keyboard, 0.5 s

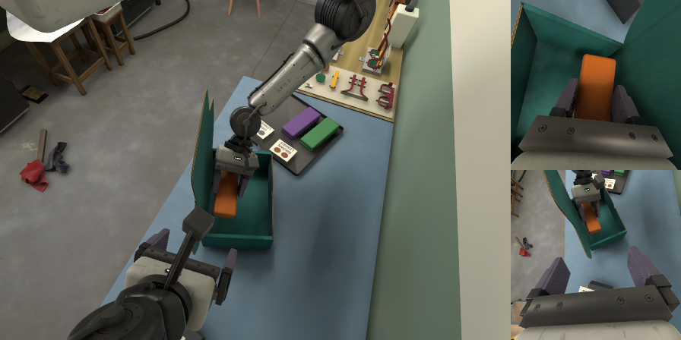R -56 406 104, 19 70 69, 96 0 -27, 94. L -21 613 321, -20 69 -70, -97 -25 3, 54. Base. Camera 723, 7 85 53, 100 -8 0

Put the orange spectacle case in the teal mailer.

L> a2 f53 x6
